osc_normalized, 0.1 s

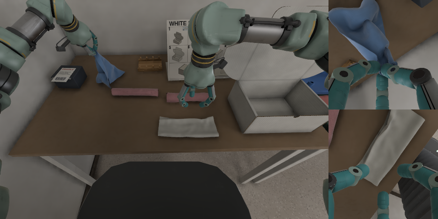R 449 -100 169, 0 0 -100, -100 0 0, 46, tips 0 -31 147, 27 15 146, -27 15 146. L 739 334 200, 50 0 -87, 12 99 7, 5, tips 0 5 145, 10 -7 147, -11 -8 147. Base. Head 0 50. Camera 104 1 534, 64 0 -77, 0 -100 0

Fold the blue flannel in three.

[0.000, 0.000, 0.000, 0.000, 0.000, 0.000, 0.36, 0.000, 0.000, 0.000, 0.000, 0.000, 0.000, 0.000, 0.000, 0.000, 0.000, 0.000, 0.000, 0.000, 0.000, 0.000, 1.00, 0.000, 0.000, 0.000, 0.000, 0.000, 0.000, 0.000, 0.000, 0.000, 0.000, 0.000, 0.000, 0.000, 0.000]
